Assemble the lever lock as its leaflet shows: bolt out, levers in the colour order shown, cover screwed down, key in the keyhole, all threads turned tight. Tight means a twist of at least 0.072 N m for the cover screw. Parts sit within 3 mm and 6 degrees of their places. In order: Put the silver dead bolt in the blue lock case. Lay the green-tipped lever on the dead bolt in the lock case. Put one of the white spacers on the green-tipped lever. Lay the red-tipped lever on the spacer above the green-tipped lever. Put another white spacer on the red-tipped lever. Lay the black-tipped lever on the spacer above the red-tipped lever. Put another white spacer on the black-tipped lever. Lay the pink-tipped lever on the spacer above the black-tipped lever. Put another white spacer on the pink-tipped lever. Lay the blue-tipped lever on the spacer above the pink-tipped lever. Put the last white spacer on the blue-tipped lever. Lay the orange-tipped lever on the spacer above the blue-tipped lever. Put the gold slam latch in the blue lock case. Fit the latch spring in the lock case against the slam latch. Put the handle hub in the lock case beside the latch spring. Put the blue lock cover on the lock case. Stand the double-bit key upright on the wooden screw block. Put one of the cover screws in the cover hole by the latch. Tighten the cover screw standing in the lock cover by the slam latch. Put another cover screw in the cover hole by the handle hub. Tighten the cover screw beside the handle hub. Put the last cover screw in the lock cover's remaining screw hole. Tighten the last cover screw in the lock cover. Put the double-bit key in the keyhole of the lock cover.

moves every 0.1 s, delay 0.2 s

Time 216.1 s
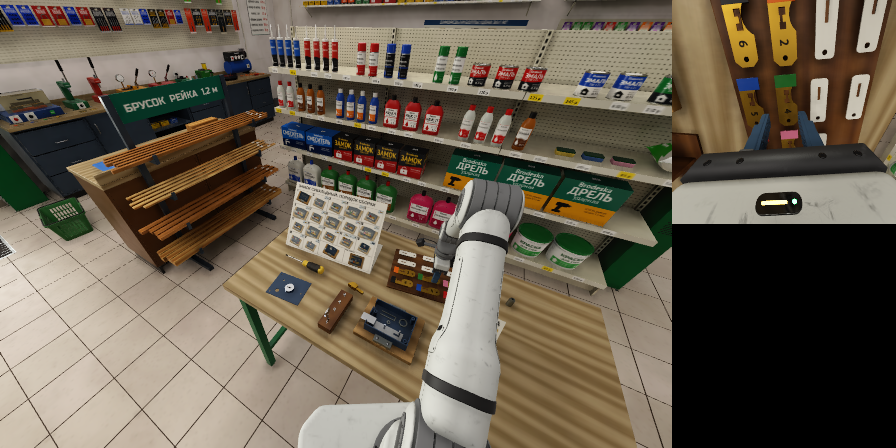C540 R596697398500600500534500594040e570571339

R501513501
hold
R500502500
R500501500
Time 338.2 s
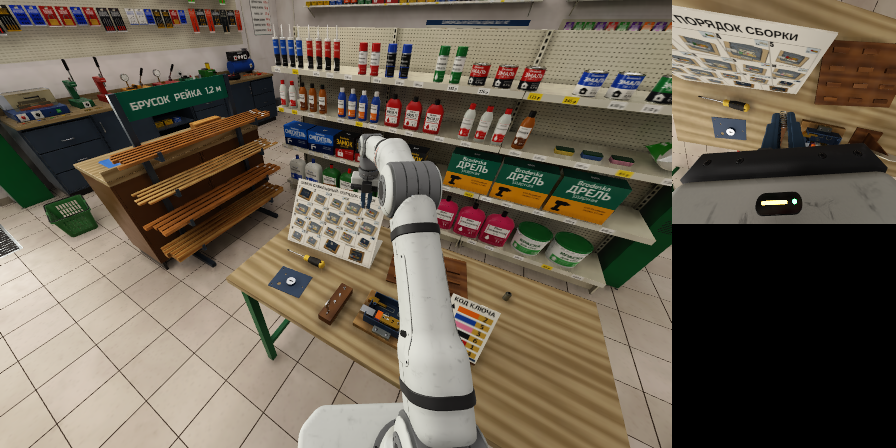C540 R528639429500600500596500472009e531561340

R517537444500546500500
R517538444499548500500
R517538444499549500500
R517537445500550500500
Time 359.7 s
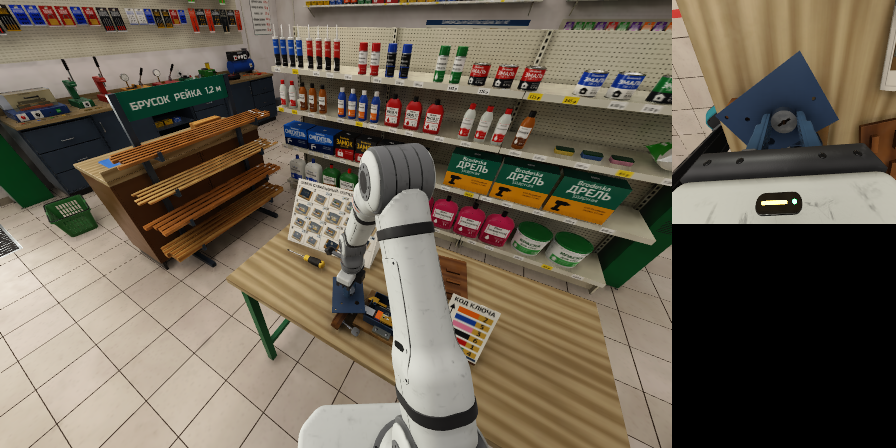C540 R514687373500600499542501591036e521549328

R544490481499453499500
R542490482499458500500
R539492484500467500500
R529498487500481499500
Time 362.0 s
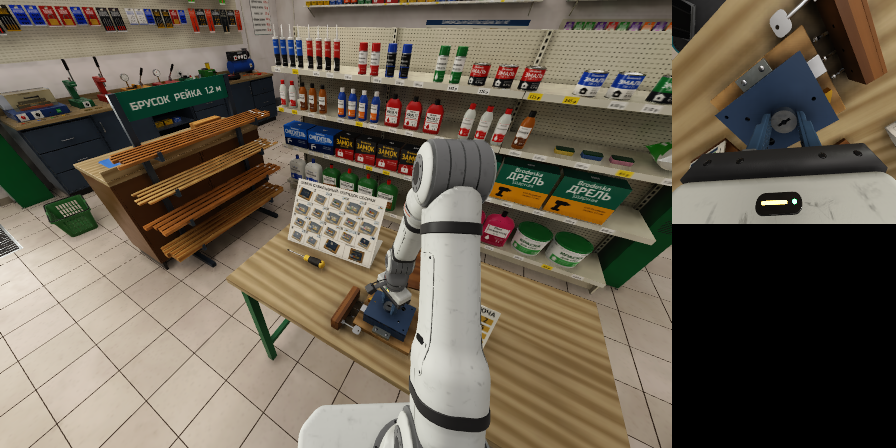C540 R545692360500600499451501587036e541547326

R500502499
hold
hold
hold
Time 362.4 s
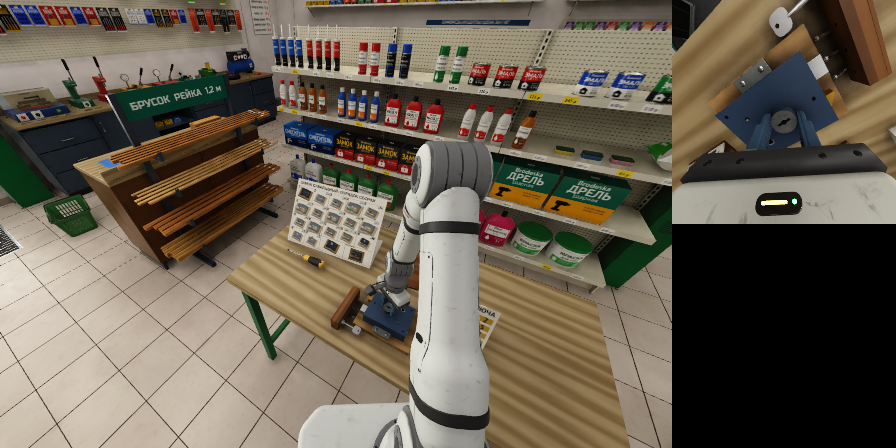C540 R545694360500600499451501587036e541548328

R500499500
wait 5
R500499499
hold
hold
R500501500500500500511
hold
hold
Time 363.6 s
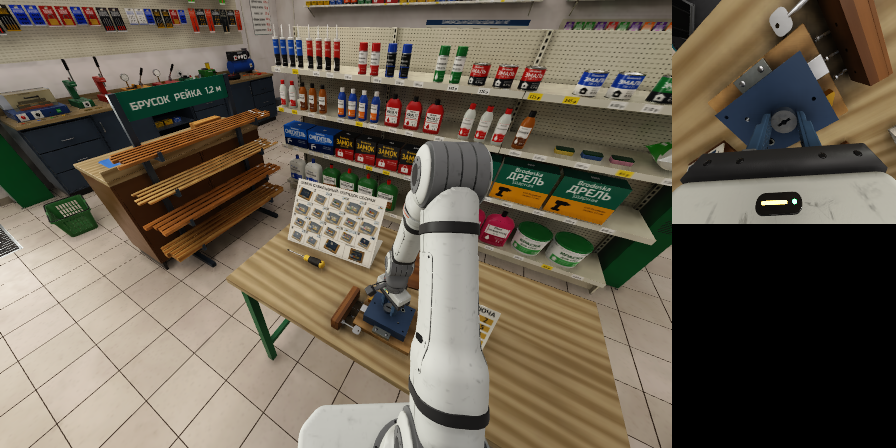C540 R545694360500600499451501587036e541548328

hold
hold
hold
hold
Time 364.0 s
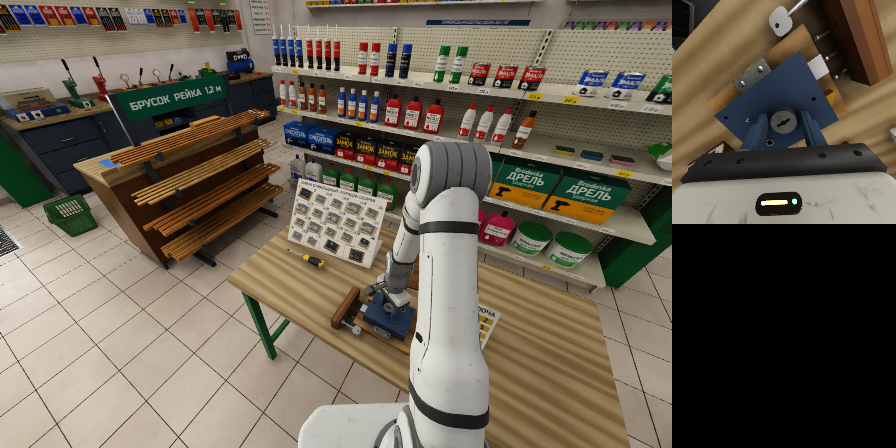C540 R545694360500600499451501587047e541548328

hold
R500486499
R499472499500501500489
R490458496500509500500
R480450493500518500476
R472444491500523500500
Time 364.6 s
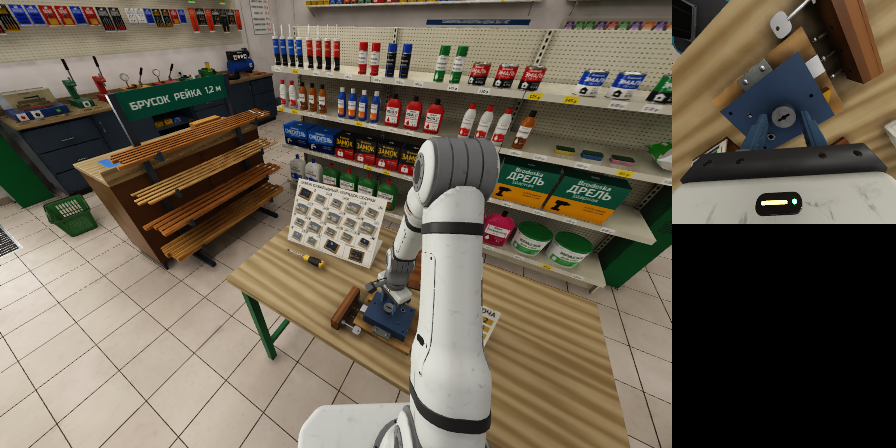C540 R544688360500600499452501587047e541544324

R469441490500526500484
R468440490500530501500
R468441490500533501500
R468441491500536501500
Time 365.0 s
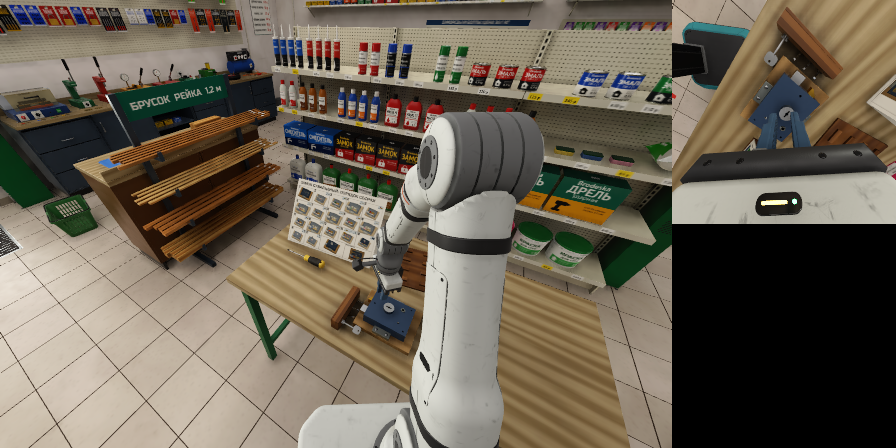C540 R534665357501600499481501598014e535531303

R469441491500537501500
R470444491500530501500
R473450492500519501500
R479466494499509500500
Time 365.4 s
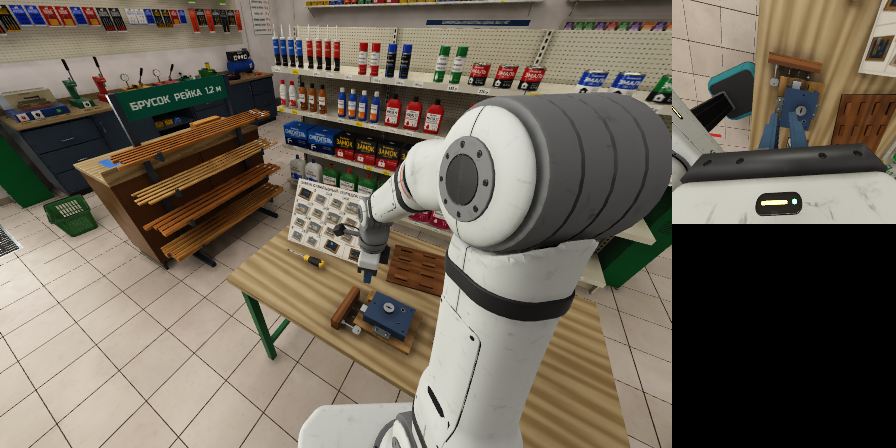C540 R520640353500600500532500595014e533523281

R486483496499503500500
R493494499
hold
hold
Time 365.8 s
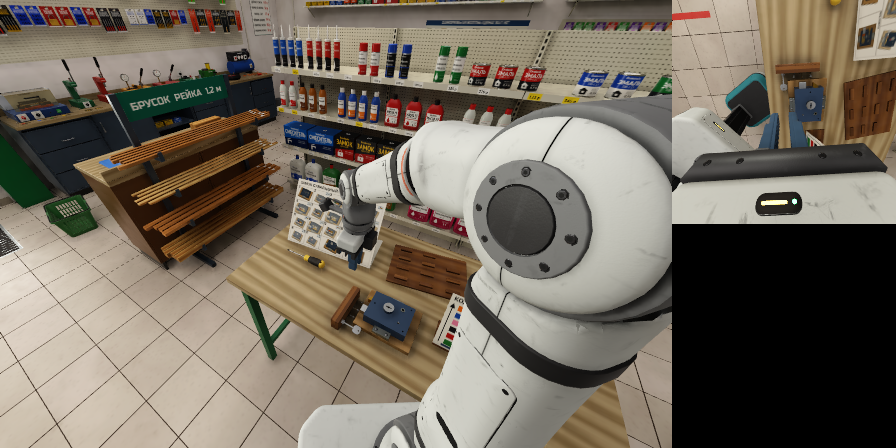C540 R511624350501600500549499587014e533521271

hold
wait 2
R500501500
R500504500e500504500
R500509500e500509500
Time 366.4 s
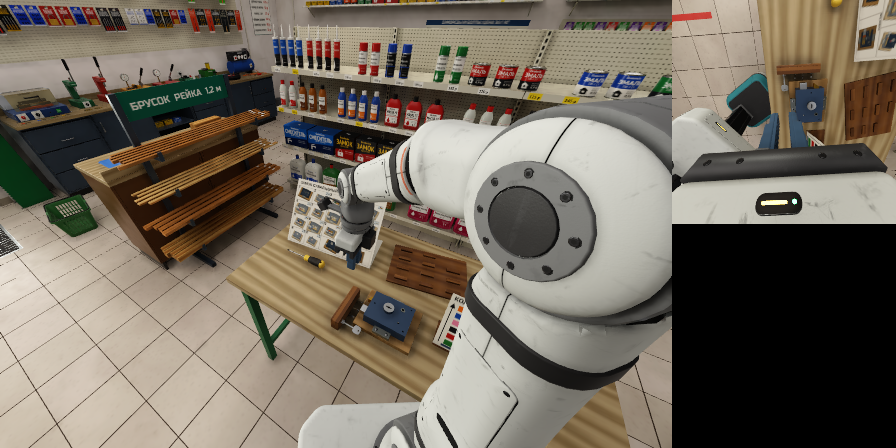C540 R511624350500600500549500587014e533521271

R500513500e500514499
R500517500e500518499
R500521500e500521500
R500525500e500522501
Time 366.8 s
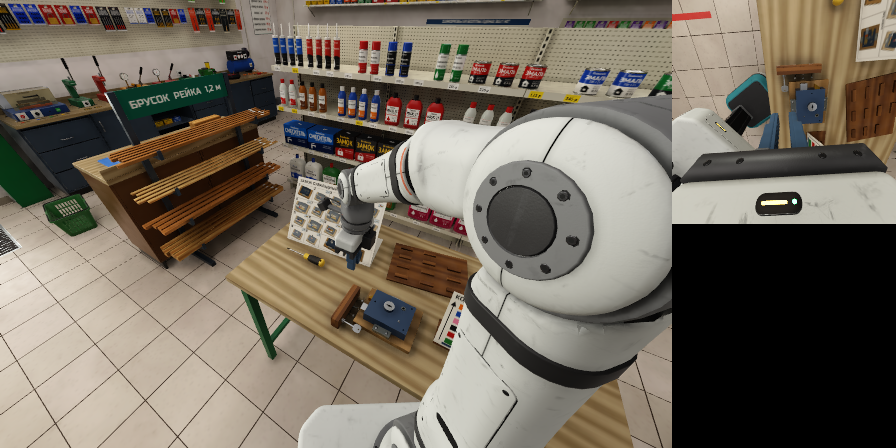C540 R511624350500600500549500587014e533521271

R500527500e499522502
R500524500e500521501
R500520500e500521500
R500519500e500521499
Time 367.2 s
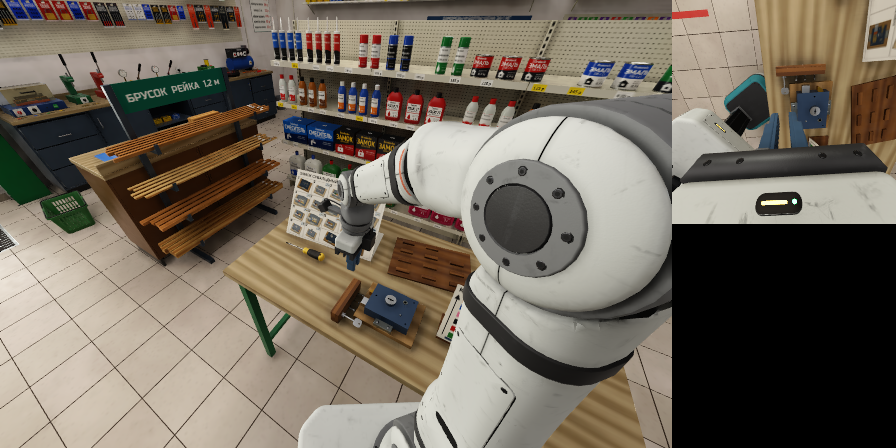C540 R511626350500600500549500587014e533521272

R500521500e500521500
R500522500e500521500
R500520500e500521500
R500520500e500521500
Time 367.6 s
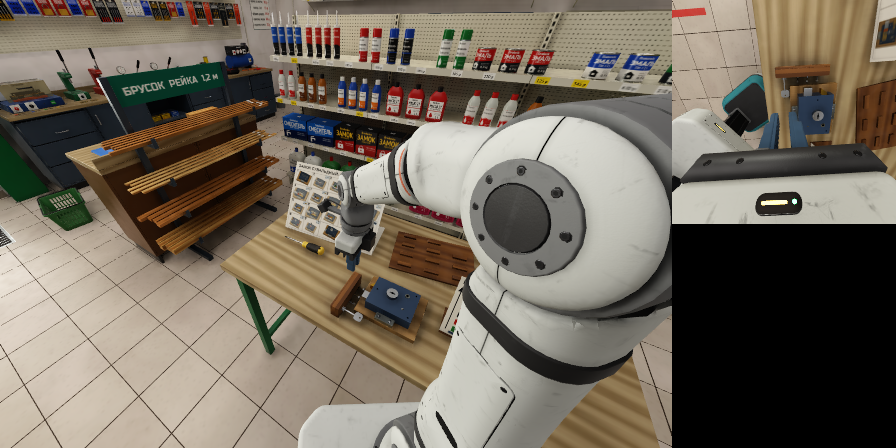C540 R511626350500600500549500587014e533521272

R500520500e500521499
R500521500e500521500
R500520500e500521500
R500521500e500521500
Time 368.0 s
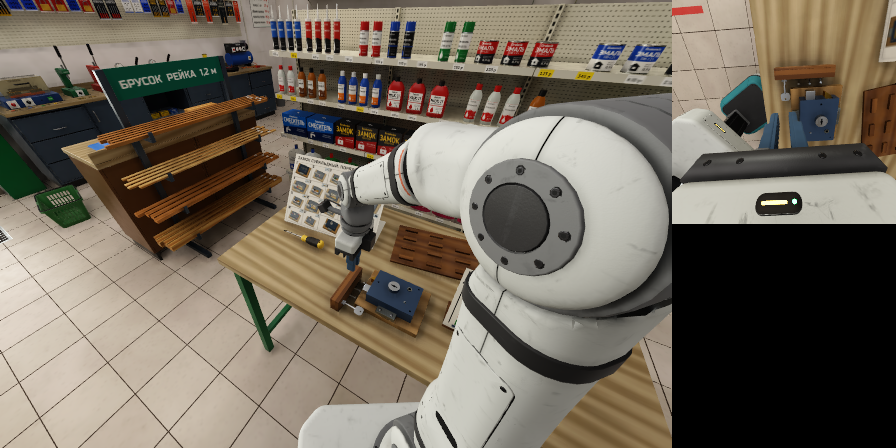C540 R511626350500600500549500587014e533521272

R500522500e500521500
R500522500e500521500
R500521500e500521500
R500520500e500521499
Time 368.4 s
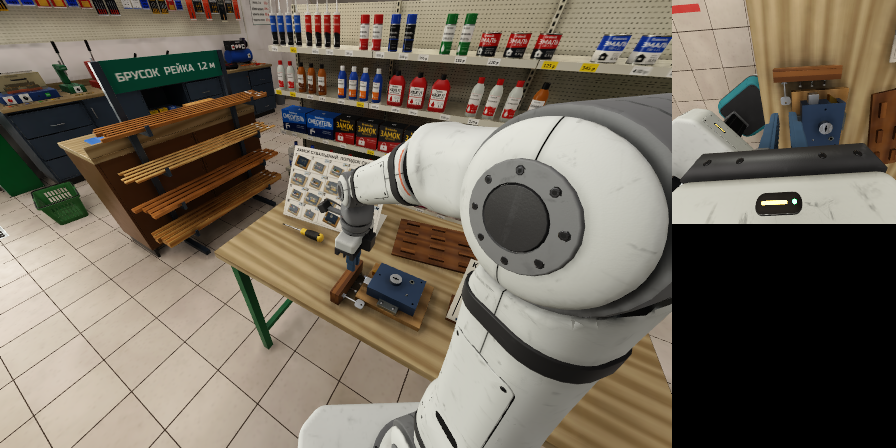C540 R511626350500600500549500587014e533521272

R500520500e500521499
R500521500e500521499
R500521500e500521500
R500520500e500521500
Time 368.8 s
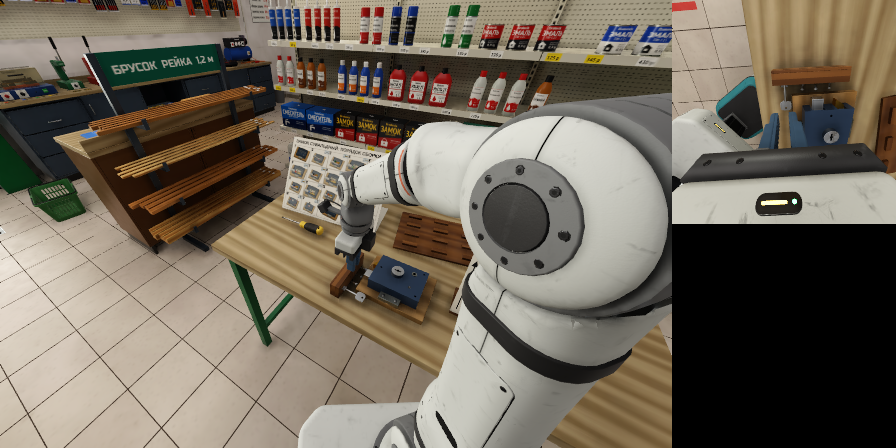C540 R511626350500600500549500587014e533521272

R500520500e500521499
R500519500e501521498
R500516500e501521497
R500510500e501515497
